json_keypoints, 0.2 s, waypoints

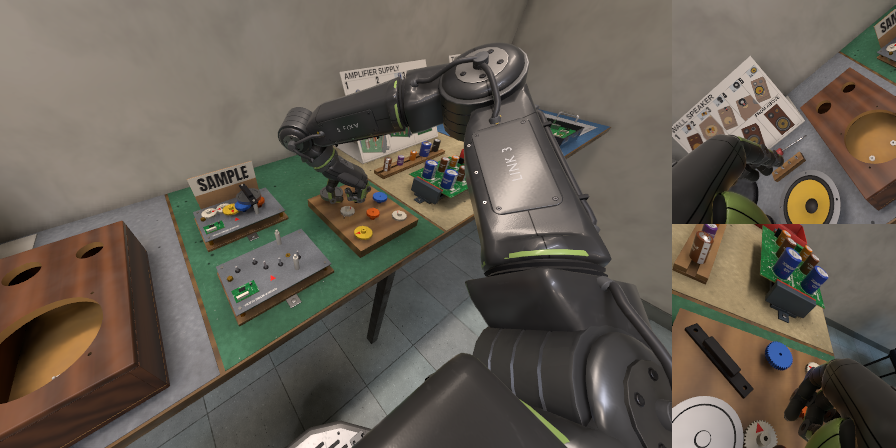R 487 -338 58, 0 0 -100, -37 -93 0, 11, tips 18 28 107, 18 66 107, 6 43 75, -10 40 66, -21 39 60. L 249 346 353, 0 0 -100, -100 0 0, 96, tips 15 12 123, 21 -106 124, 4 -106 125, -13 -107 122, -28 -104 102. Base. Head -33 42. Camera 90 -45 432, 62 -40 -67, -54 -84 0
{"right": {"points": [487.4, -338.3, 178.2, 492.7, -323.6, 58.2, 481.0, -352.8, 58.2], "thumb": [17.6, 28.3, 106.6], "index": [17.6, 66.1, 107.5], "middle": [6.2, 43.5, 74.6], "ring": [-9.8, 40.2, 66.4], "little": [-21.3, 39.2, 59.5]}, "left": {"points": [249.1, 346.3, 473.5, 191.2, 346.0, 353.4, 307.2, 346.2, 353.5], "thumb": [15.0, 12.0, 123.1], "index": [21.1, -105.6, 124.2], "middle": [4.0, -106.2, 125.3], "ring": [-12.6, -106.9, 121.5], "little": [-28.2, -104.4, 102.2]}, "base": [0.0, 0.0, 0.000], "head": [-0.575, 0.737]}

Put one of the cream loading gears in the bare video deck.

{"right": {"points": [489.7, -339.3, 165.8, 495.2, -324.8, 45.8, 483.6, -353.8, 45.8], "thumb": [17.7, 28.5, 105.8], "index": [17.5, 65.5, 107.5], "middle": [6.1, 44.1, 74.4], "ring": [-10.0, 41.0, 66.0], "little": [-20.6, 39.2, 59.5]}, "left": {"points": [248.8, 346.4, 473.5, 191.0, 346.1, 353.4, 307.0, 346.3, 353.6]}, "base": [0.0, -0.1, 0.000], "head": [-0.572, 0.737]}
